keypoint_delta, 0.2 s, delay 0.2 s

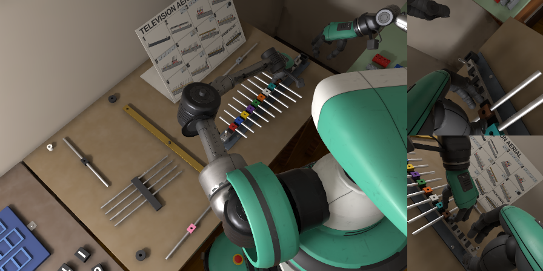R 398 848 778, -8 100 2, -94 -8 33, 24, tips 15 28 124, 24 67 125, 6 66 125, -10 40 66, -21 39 60. L 267 960 772, -11 99 13, -67 3 -74, 23, tips 15 -27 124, 24 -66 125, 7 -65 126, -10 -43 56, -22 -42 51. Base. Camera 1835, 0 87 48, 100 0 0

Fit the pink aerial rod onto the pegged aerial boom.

R500500500496499501504500498t500501500i500500500m500499500r500500500l500500500 L485473474497499497503499503t500501501i500500500m500498499r500502506l500502505 B500500500
